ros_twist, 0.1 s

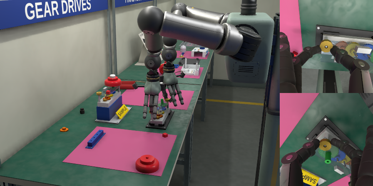R 405 -81 83, 0 -1 -100, -74 68 0, 21, tips 0 -22 145, 23 84 143, 0 16 145, -23 88 141. L 446 90 83, -1 0 -100, 4 -100 0, 16, tips 0 17 144, 23 -83 143, 0 -17 145, -23 -78 145. Base. Camera 115 1469 642, 26 -91 -32, -96 -27 -1

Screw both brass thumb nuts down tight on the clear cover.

right_twist: {linear: {x: -0.004, y: -0.003, z: -0.002}, angular: {x: 0.03, y: 0.02, z: 1.94}}
right_gripper: {position: 0.026}
right_thumb: {thumb_x: 0.000, thumb_y: -0.013, thumb_z: 0.005}
right_index: {index_x: 0.000, index_y: 0.018, index_z: -0.017}
right_middle: {middle_x: 0.000, middle_y: 0.015, middle_z: 0.003}
right_ring: {ring_x: 0.000, ring_y: 0.023, ring_z: -0.014}
left_twist: {linear: {x: 0.000, y: 0.000, z: 0.000}, angular: {x: 0.00, y: 0.00, z: 0.00}}
left_gripper: {position: 0.001}
left_thumb: {thumb_x: 0.000, thumb_y: 0.000, thumb_z: 0.000}
left_index: {index_x: 0.000, index_y: 0.000, index_z: 0.000}
left_middle: {middle_x: 0.000, middle_y: 0.000, middle_z: 0.000}
left_ring: {ring_x: 0.000, ring_y: 0.000, ring_z: 0.000}
cmd_vel: {linear: {x: 0.000, y: 0.000}, angular: {z: 0.00}}
